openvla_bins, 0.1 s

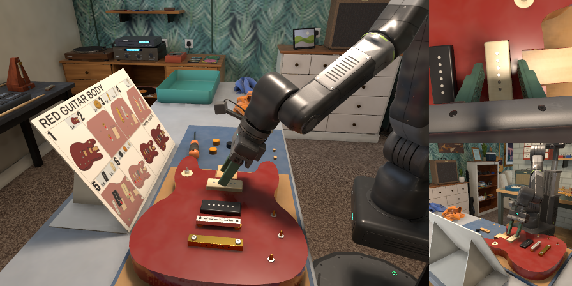R 26 75 676, -44 77 47, 12 -47 88, 43. Camera 471, 0 -88 -47

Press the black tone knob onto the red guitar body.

131 115 138 128 129 130 101
